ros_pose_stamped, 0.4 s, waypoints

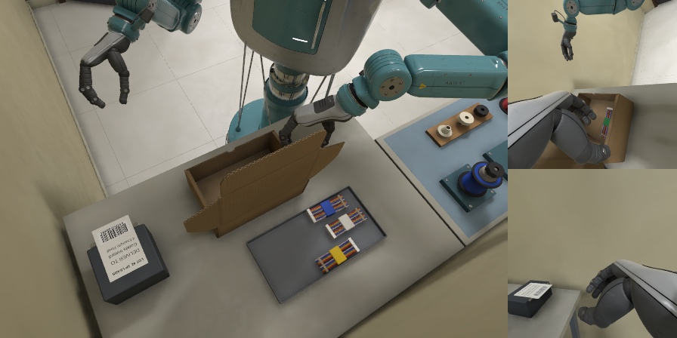R 574 -212 177, 53 51 -67, 77 -63 12, 28, tips 15 25 124, 21 68 125, 4 69 125. L 439 192 138, 20 10 -98, -44 90 0, 51, tips 15 -14 124, 21 -80 125, 4 -80 125. Base. Camera 849 235 742, -44 -16 -88, -47 88 7
right_pose: {position: {x: 0.5742, y: -0.2115, z: 0.1765}, orientation: {x: -0.817, y: -0.412, z: -0.386, w: 0.120}}
right_gripper: {position: 0.0281}
right_thumb: {thumb_x: 0.0151, thumb_y: 0.0253, thumb_z: 0.1241}
right_index: {index_x: 0.0211, index_y: 0.0683, index_z: 0.1251}
right_middle: {middle_x: 0.0042, middle_y: 0.0685, middle_z: 0.1248}
left_pose: {position: {x: 0.4394, y: 0.1919, z: 0.1380}, orientation: {x: -0.223, y: 0.969, z: 0.024, w: 0.108}}
left_gripper: {position: 0.0512}
left_thumb: {thumb_x: 0.0149, thumb_y: -0.0138, thumb_z: 0.1242}
left_index: {index_x: 0.0207, index_y: -0.0799, index_z: 0.1251}
left_middle: {middle_x: 0.0039, middle_y: -0.0801, middle_z: 0.1248}
base: {forward: 0.0000, left: 0.0000, turn_left: 0.000}

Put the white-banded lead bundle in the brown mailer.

right_pose: {position: {x: 0.5743, y: -0.2116, z: 0.1765}, orientation: {x: -0.817, y: -0.411, z: -0.386, w: 0.120}}
right_gripper: {position: 0.0285}
right_thumb: {thumb_x: 0.0152, thumb_y: 0.0249, thumb_z: 0.1241}
right_index: {index_x: 0.0210, index_y: 0.0678, index_z: 0.1251}
right_middle: {middle_x: 0.0042, middle_y: 0.0687, middle_z: 0.1249}
left_pose: {position: {x: 0.3997, y: 0.2739, z: 0.1395}, orientation: {x: -0.002, y: 0.992, z: -0.011, w: 0.124}}
left_gripper: {position: 0.0515}
left_thumb: {thumb_x: 0.0150, thumb_y: -0.0135, thumb_z: 0.1242}
left_index: {index_x: 0.0207, index_y: -0.0801, index_z: 0.1251}
left_middle: {middle_x: 0.0039, middle_y: -0.0802, middle_z: 0.1248}
base: {forward: 0.0001, left: 0.0000, turn_left: 0.000}
